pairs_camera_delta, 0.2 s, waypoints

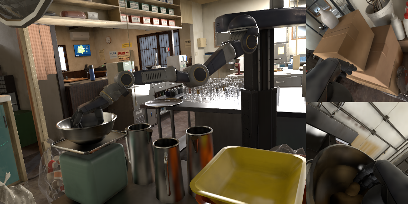R -234 110 835, -16 99 7, -89 -11 -45, 42, tips 15 10 124, 21 75 125, 3 58 127, -13 79 121, -28 60 109. L 612 -185 721, 10 98 20, -18 -18 97, 96, tips 15 12 123, 21 -106 124, 4 -106 125, -13 -107 122, -28 -104 102. Camera 482, -9 -98 -19

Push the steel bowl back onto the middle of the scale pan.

R: position x=+0 y=+0 z=+0 rotation rx=+0.1 ry=+0.0 rz=+0.0 grip=+5 thumb thumb_x=+0 thumb_y=-3 thumb_z=+0 index index_x=+0 index_y=+3 index_z=+0 middle middle_x=+0 middle_y=+3 middle_z=+0 ring ring_x=+0 ring_y=+4 ring_z=+0 little little_x=+0 little_y=+4 little_z=+0 | L: position x=+0 y=+0 z=+0 rotation rx=-0.1 ry=+0.0 rz=+0.0
